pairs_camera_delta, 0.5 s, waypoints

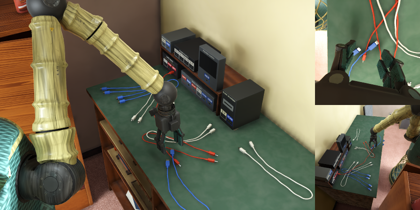R 49 151 1376, 10 83 54, 85 -36 40, 66. Base. Camera 1862, -3 -78 -62

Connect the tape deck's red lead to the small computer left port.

position x=+1 y=+15 z=-9 rotation rx=-0.4 ry=+0.8 rz=+0.8
